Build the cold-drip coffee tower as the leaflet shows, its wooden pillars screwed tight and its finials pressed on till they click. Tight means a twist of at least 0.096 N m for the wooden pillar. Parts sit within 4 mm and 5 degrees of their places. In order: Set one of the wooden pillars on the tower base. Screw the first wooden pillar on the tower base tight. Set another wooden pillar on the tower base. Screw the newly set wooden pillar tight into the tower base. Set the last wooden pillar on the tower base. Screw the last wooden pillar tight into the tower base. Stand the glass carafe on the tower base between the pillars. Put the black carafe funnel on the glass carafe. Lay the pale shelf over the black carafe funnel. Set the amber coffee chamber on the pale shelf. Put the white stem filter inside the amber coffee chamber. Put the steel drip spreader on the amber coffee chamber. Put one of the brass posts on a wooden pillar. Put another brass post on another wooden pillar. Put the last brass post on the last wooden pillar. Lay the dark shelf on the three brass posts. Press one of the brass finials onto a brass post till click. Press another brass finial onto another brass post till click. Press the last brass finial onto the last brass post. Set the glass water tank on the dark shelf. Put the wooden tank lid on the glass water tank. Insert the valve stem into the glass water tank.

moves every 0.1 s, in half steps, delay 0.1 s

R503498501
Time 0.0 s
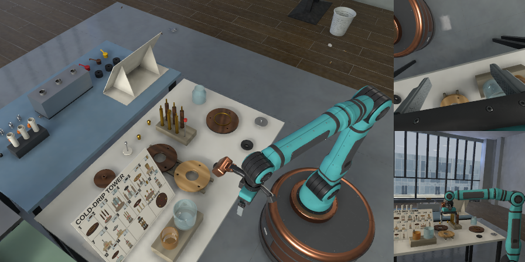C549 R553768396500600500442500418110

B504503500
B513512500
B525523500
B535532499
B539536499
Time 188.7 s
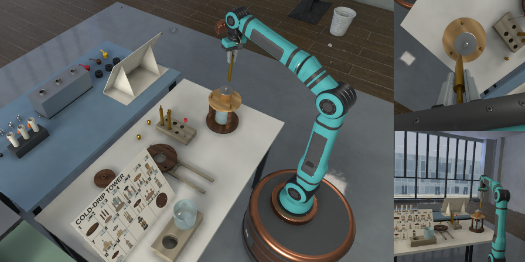C549 R551736574499600500409499458017

R533572517
R515554505
R504528499
hold
hold
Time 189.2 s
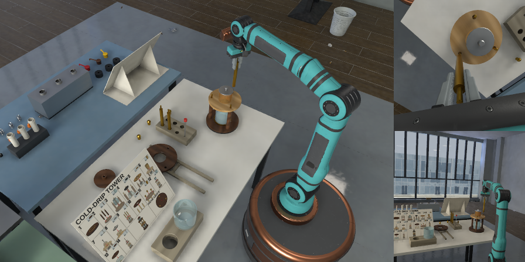C549 R555747577500600500409500457017

hold
hold
hold
R501498497
R499498496
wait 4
R501502497
R501506497
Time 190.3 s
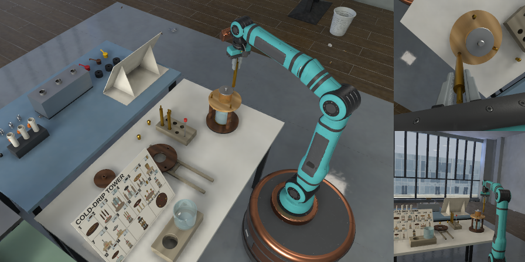C549 R555748577500600500409500458017

R501510497
R502512499
R502512499
R502510499
R501510497
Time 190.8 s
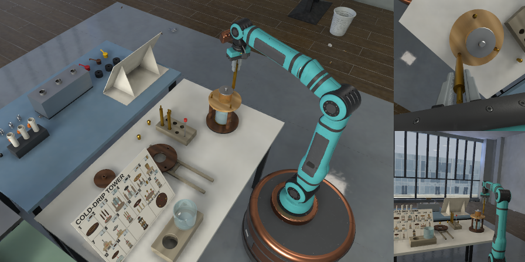C549 R555751577500600500409500457017

R501510497
R501512497
R501512497
R502510499
R502510499
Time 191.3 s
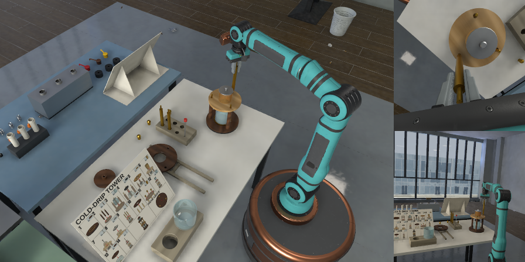C549 R555754576500600500409500458017

R502510499
R501512497
R501510497
R501510497
R501510497
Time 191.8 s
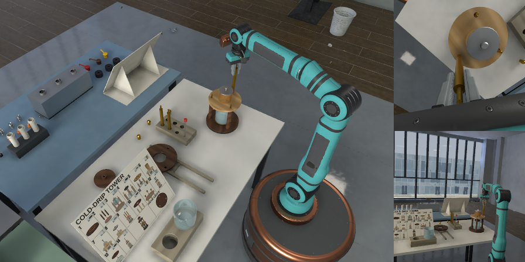C549 R555757577500600500409500458017

R502510499
R502506499
R501498497
hold
hold
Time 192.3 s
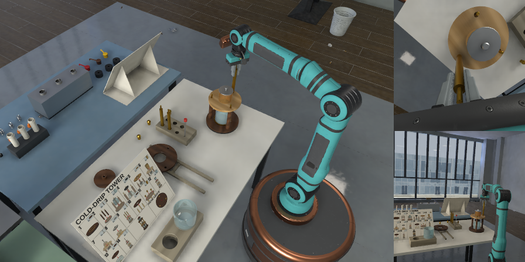C549 R555758576500600500409500458017

R502498499
hold
hold
R502498499500500500515
hold
hold
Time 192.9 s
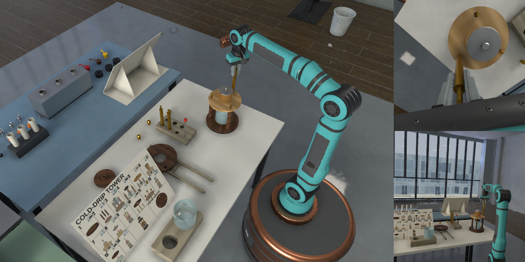C549 R555758577500600500409500457031

hold
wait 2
R501472497
R501442497
R501404497
R494388494
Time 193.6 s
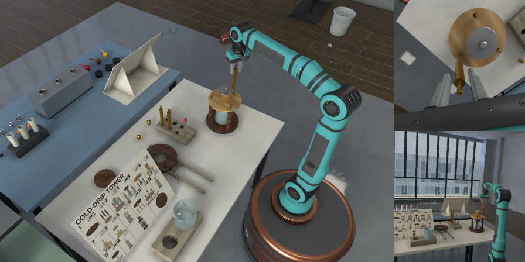C549 R555750576500600500409500458032

R466404484
R434440469500500500503
R405490457
R392524451
R388546449
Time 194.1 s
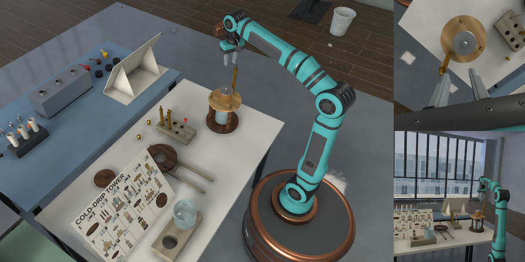C549 R540739571500600500409500458035

R387552447
R387552447
R385554448
R388554449
R388554449
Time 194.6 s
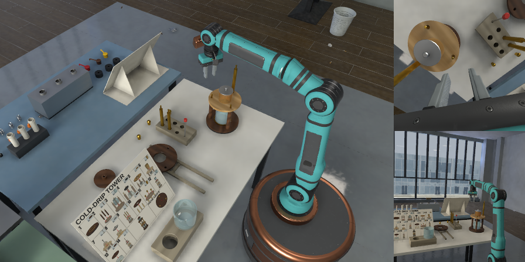C549 R515751560500600500409500458035

R388552449
R388552449
R388552449
R388554449
R388554449
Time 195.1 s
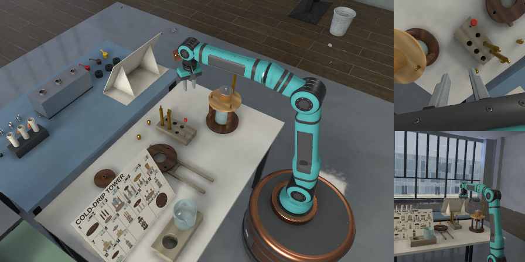C549 R490763549500600500409500458035

R389554451
R402554456
R419554464
R446548476
R471538485
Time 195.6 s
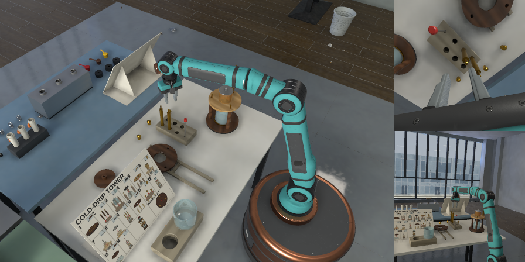C549 R470775540500600500409500457035

R491524494
hold
hold
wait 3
R504496502
hold
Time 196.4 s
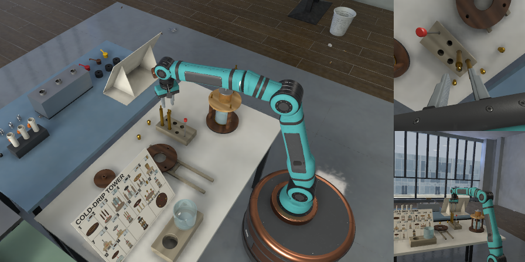C549 R468779539500600500409500458035

hold
hold
R503518501
R503540501
R503568501
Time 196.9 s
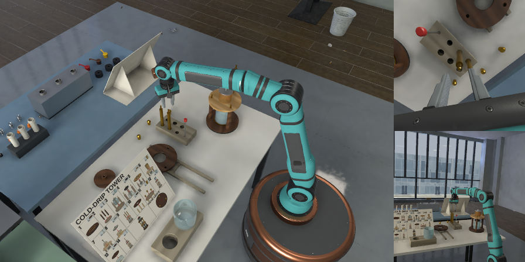C549 R468782539500600500409500458035

R502580499
R502576499
R502566499
R503548501
R503534501
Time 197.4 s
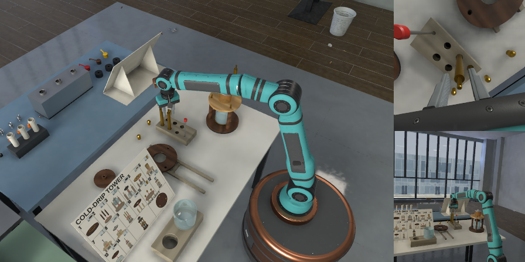C549 R468798539500600500409500458035

R503522501
R503516501
R503510501
hold
hold
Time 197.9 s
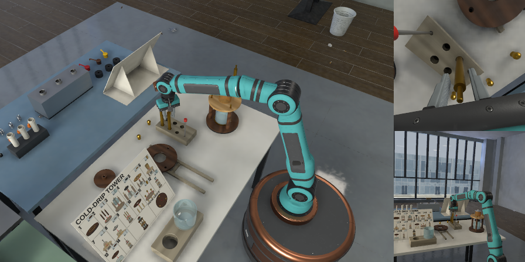C549 R468802539500600500409500458035

R502498499500500500472
hold
hold
hold
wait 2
R503474501
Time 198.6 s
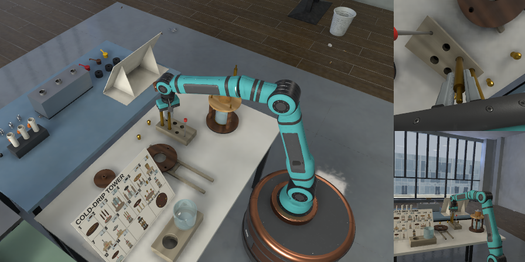C549 R468802539500600500409500458017

R503450501
R506422501
R510408501
R527396501
R548390504
